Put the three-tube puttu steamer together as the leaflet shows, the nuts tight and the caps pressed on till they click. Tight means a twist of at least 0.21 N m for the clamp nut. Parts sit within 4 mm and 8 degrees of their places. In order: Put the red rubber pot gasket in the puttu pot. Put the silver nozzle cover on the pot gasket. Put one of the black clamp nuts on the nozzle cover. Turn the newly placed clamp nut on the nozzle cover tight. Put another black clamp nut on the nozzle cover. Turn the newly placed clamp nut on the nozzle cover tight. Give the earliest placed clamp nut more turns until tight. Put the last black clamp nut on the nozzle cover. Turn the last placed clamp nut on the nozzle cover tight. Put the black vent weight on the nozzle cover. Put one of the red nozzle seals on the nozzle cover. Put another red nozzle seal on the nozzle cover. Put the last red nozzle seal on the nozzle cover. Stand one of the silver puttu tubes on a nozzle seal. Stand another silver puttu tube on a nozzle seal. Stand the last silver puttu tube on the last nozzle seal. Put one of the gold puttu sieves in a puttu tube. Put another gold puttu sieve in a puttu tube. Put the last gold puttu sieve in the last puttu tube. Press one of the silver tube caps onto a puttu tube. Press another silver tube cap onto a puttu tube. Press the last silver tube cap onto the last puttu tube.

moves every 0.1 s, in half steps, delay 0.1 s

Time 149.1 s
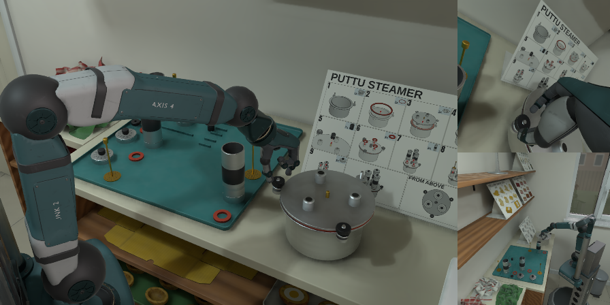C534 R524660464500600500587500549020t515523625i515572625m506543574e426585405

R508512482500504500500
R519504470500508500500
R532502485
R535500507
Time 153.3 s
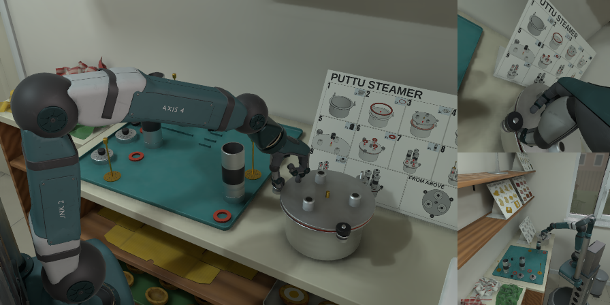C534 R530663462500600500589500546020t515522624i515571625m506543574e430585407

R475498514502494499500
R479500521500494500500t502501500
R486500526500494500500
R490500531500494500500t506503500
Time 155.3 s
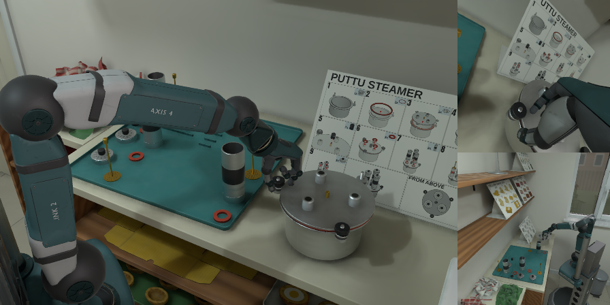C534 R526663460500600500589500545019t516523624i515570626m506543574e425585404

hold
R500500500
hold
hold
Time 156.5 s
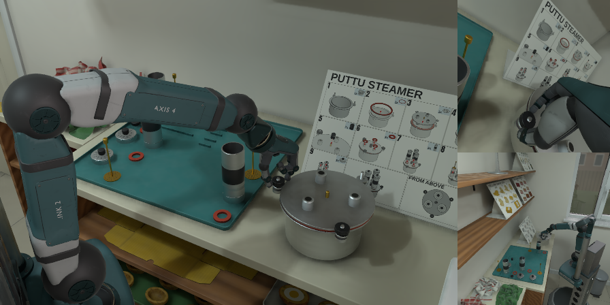C534 R524664465500600500587500549019t516523624i515571626m506543574e427585406

Rt500504501i500494500
hold
Rt499504500i500493499
Rt499506500i500498500
Rt500506498i501493498m500500499
R500500500t501512497i502487497m500500497
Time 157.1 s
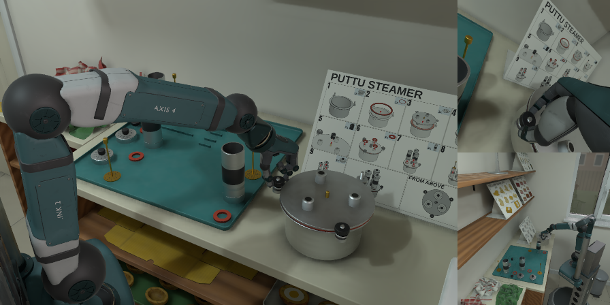C534 R524664465500600500587500549014t515526625i515567626m506543574e427585405

Rt501516495i502482494
Ri502483495m500500497
Rm500500497
Rt502514496i502486496m500500497
Rt502509498i502490498m500500497
Rt502507498i501492498m500500497
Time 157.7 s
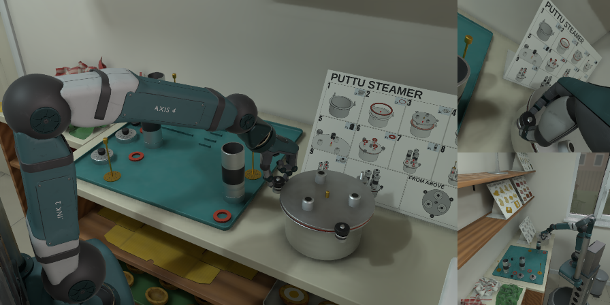C534 R524664465500600500587500549012t515527624i515565625m507544569e427585406

Rm500500497
Rm500500497
Rm500501498
hold
hold
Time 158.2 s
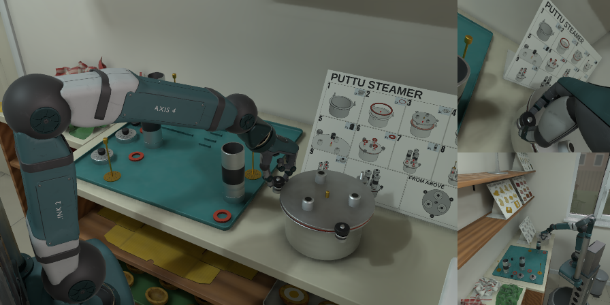C534 R524664465500600500587500549014t515526624i515566626m507545564e427585406

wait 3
Rm500500501
Rt500496500i500504500m500500502
Rt498495500i502505500m500500503
Rt492497500i507503500m500500503
Rt486502500i513498500
Rt485507500i515493500m500500502
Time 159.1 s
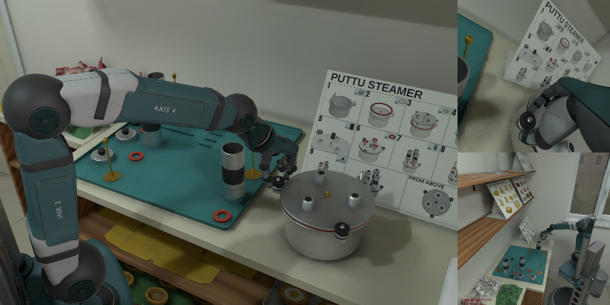C534 R524664465500600500587500549019t510523624i520570626m507544568e427585406

Rt490509500i510492500m500500502
Rt499511500i501490499
Rt509514499i494486497m500500501
Rt512515498i491484495m500500501
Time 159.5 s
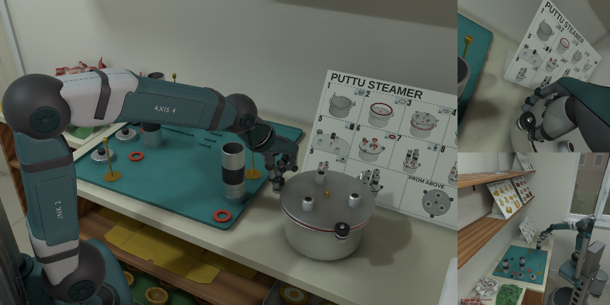C534 R524664465500600500587500549004t499533624i531560625m507544570e427585406

Rt513509499i493488496
Rt513508499
Rt514509498i493489495
Rt515510498
Rt516510497i492489494m500500501
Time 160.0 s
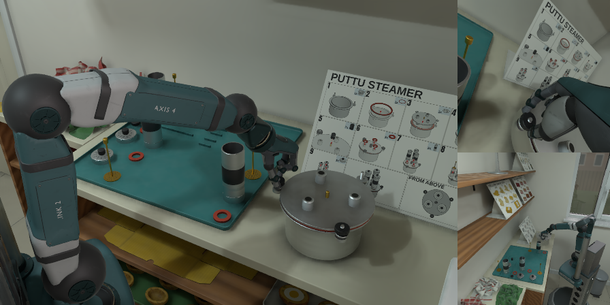C534 R523664465500600500587500550003t500534624i528559626m507544570e427585406

Rt518511497
Rt518512497i494487495
Rt518512497i496487496
hold
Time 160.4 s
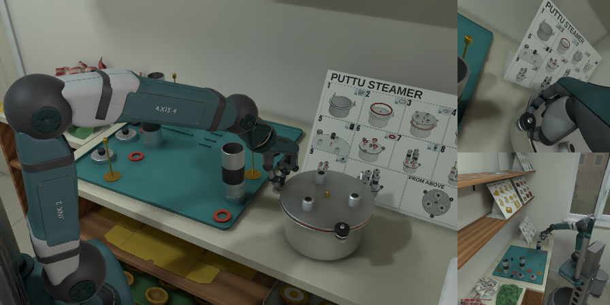C534 R524664465500600500587500550005t501533623i521562625m507544571e427585406

Rt514493501i497504500
Rt513490502i497507500
Rt512491502i498507500
Rt499496500i504503500
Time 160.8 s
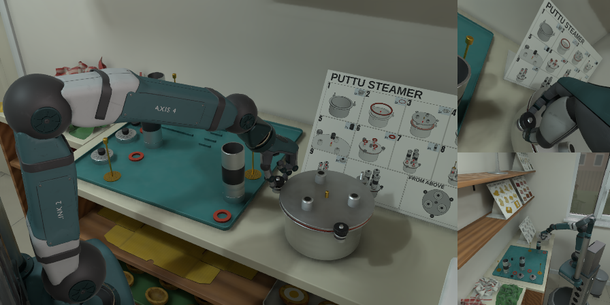C534 R523664465500600500587500550015t512526624i516567626m507544571e427585406

Rt490501500i511499500
Rt485506500i515494500
Rt486508500i513492500
Rt495509500i505491499
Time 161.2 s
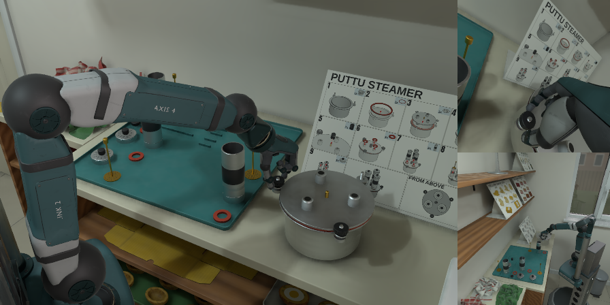C534 R523664465500600500587500549019t507523624i523569626m507544571e427585406

Rt505513499i496488497
Rt512516498i492484495
Rt513510499i492487496
Rt513508499
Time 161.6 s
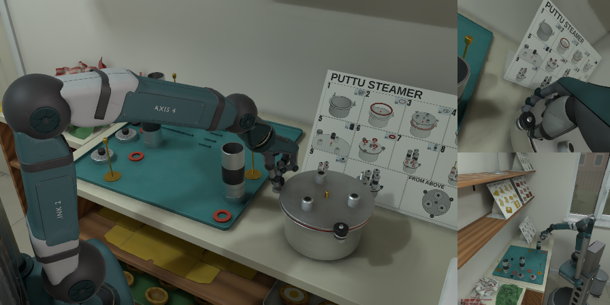C534 R524664465500600500587500549002t501535624i531559625m507544571e427585406

Ri492488496
Rt514509498i492488495
Rt515510497
Rt516511496i493487494
